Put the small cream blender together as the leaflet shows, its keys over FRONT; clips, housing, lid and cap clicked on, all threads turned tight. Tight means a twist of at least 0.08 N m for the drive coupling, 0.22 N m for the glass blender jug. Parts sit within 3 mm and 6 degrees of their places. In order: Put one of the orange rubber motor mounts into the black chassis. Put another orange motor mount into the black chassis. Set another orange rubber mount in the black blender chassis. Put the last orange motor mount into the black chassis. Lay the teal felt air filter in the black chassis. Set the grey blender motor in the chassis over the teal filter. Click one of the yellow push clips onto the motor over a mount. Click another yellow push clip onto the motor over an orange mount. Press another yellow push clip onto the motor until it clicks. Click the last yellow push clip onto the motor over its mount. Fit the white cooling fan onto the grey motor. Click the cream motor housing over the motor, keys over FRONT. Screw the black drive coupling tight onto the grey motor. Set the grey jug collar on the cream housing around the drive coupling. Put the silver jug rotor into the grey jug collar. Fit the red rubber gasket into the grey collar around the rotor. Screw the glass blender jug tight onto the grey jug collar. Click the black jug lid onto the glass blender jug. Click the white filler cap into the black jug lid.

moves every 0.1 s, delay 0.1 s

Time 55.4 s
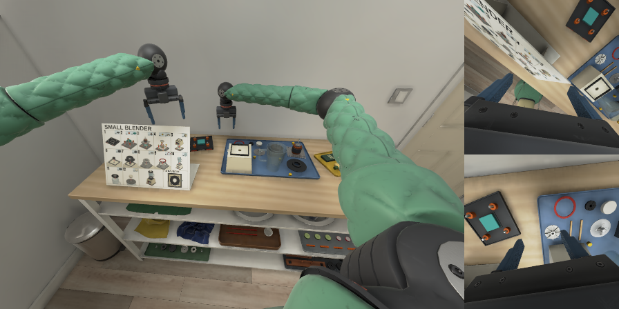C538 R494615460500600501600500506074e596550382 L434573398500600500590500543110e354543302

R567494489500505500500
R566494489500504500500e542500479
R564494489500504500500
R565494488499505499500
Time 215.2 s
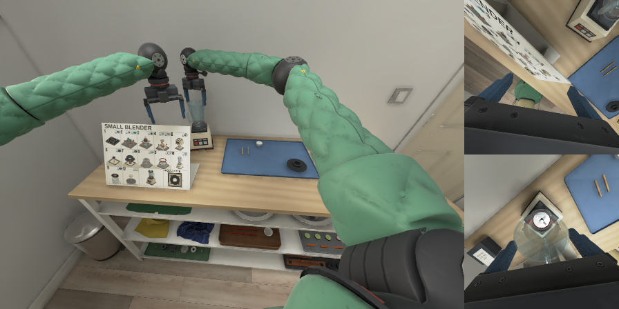C538 R448580466500600500590500456104e549527386 L434573398500600500590500543110e355543302

R499498498500523500508
R500498498500543500500
R500498498500552500500
R500498498500554500500
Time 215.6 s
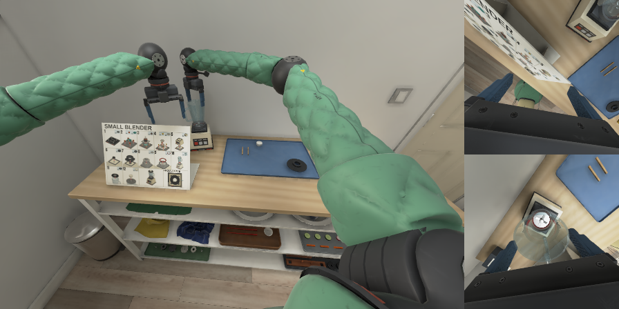C538 R448580466500600500570500429104e549527386 L434573398500600500590500543110e355543302

R500498498501555500500
R500498498501555500500e484501499
R500498498500555500500
R500498498500555500500
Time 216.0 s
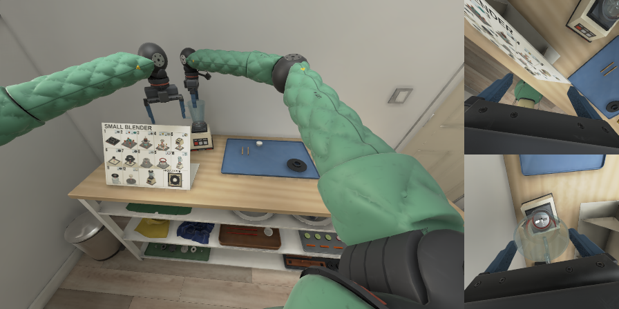C538 R448580466500600500498500400104e549525385 L434573398500600500590500543110e355543302

R500498498500555500500
R500498498500554500500e482501499
R500498497500555500500
R500498497500554499500
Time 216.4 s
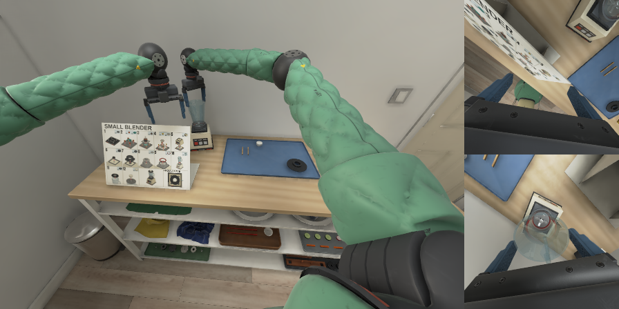C538 R448580466499600500426499433104e548522384 L434573398500600500590500543110e355543302

R500498497500555499500
R500499498500556500500
R500499498500556499500e480501499
R500499498500558499500
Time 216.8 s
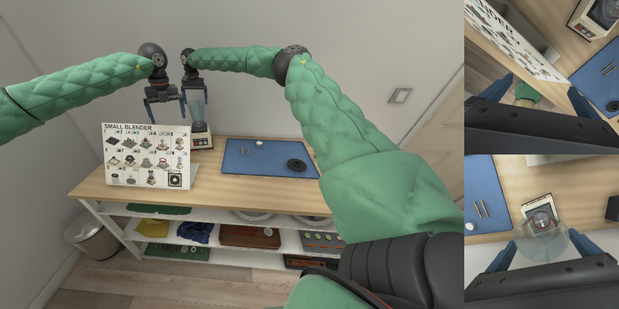C538 R448580466499600500400499507104e548520384 L434572398500600500590500543110e355543302

R499498497500559499500
R499498497500557499500
R499498497499551500500
R500498498499541500500
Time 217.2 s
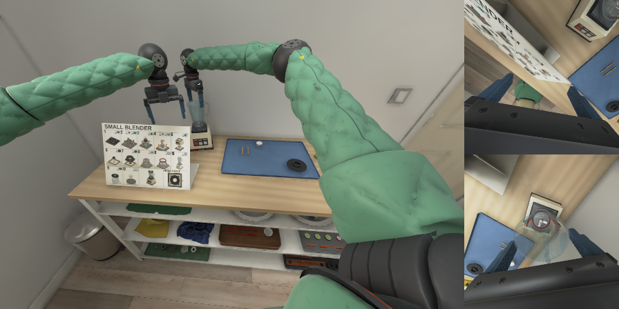C538 R448580466500600501440499580104e547516383 L434573398500600500590500543110e355543302

R500498498499534500500e480504499
R500498497500531500500
R500498497500525499500
R500498497499514499500
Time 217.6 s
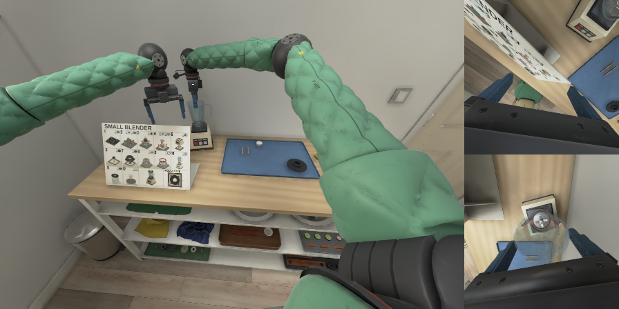C538 R448580466499600501489499599104e546513382 L434573398500600500590500543110e355543302

hold
R500499498500501500508
hold
hold
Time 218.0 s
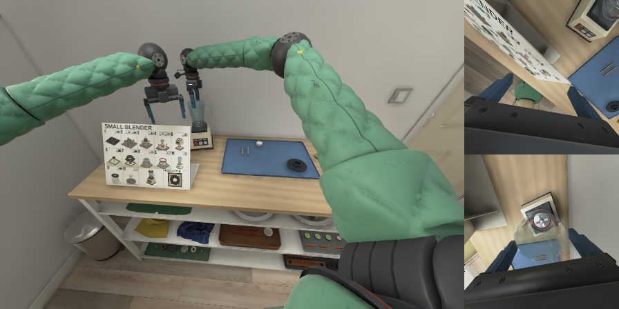C538 R448580466500600500501500600102e545512382 L434573398500600500590500543110e355543302

hold
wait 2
R500498498500504500500
R500498498500507500500
R501498498500510500500
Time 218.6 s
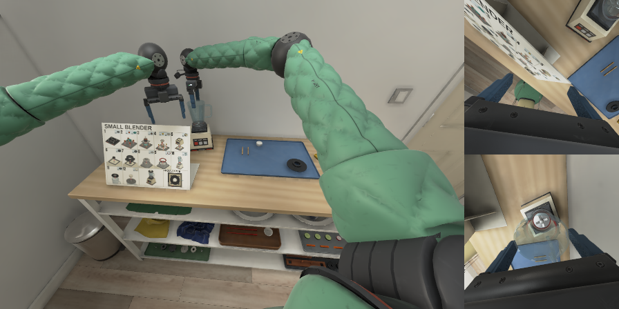C538 R448580466500600500503500600102e545512381 L434573398500600500590500543110e355543302

R501498498500511500500
hold
hold
R500498497499503500500
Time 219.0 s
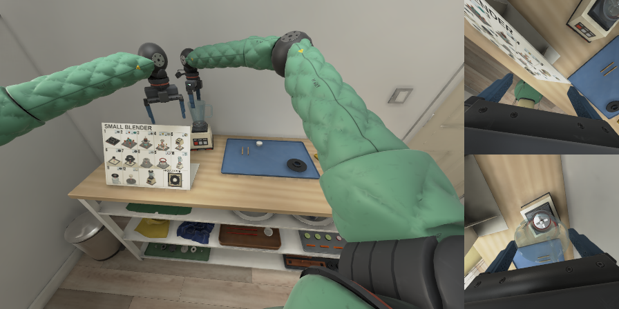C538 R448580466500600501511499599102e545512381 L434573398500600500590500543110e355543302

hold
hold
R500498497499503500510
hold
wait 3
